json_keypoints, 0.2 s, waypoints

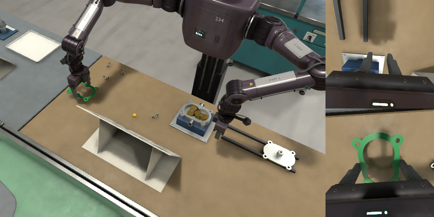R 474 -502 50, 0 0 -100, -100 -4 0, 95. L 385 219 93, 0 0 -100, 100 0 0, 35. Base. Camera 1107 270 1088, -56 -27 -78, -49 87 5
{"right": {"points": [473.6, -502.6, 170.0, 530.9, -500.4, 50.0, 416.2, -504.6, 50.1]}, "left": {"points": [384.9, 218.4, 212.8, 412.1, 218.8, 92.8, 357.2, 218.7, 92.9]}, "base": [0.0, 0.0, 0.000]}

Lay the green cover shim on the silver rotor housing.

{"right": {"points": [474.3, -502.8, 187.0, 526.2, -500.7, 66.8, 421.4, -504.7, 67.2]}, "left": {"points": [384.4, 218.7, 212.8, 411.6, 219.0, 92.8, 356.7, 218.9, 92.9]}}
